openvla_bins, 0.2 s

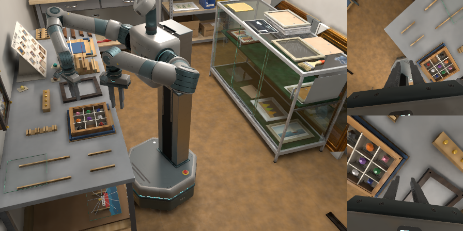R -585 -114 1888, 2 76 65, -73 -43 53, 38. L -265 -49 1499, -2 78 63, -98 -15 15, 31. Base. Camera 1190, 2 -78 -63

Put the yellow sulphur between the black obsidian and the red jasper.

94 118 140 131 103 107 76 128 128 128 128 128 128 61 128 128 128
